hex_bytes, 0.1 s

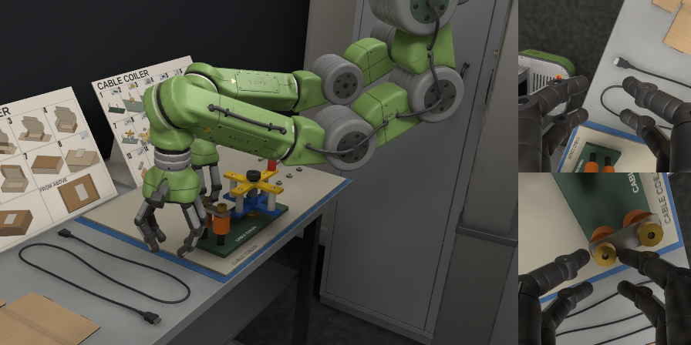R -95 609 1205, 0 100 0, 57 0 -82, 26, tips 19 -21 147, 18 21 146, -18 21 147, -18 -20 146. L -116 560 930, 0 100 1, -98 0 19, 32, tips 19 24 147, 18 -23 146, -18 -24 147, -18 24 146. Base. Camera 737, 3 41 91, 100 -7 0

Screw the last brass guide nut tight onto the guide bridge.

80983280D80B7FB541CA7800800800800800800800800800800800800800800800800800800BF5800800800800800800800800800800800800800800800
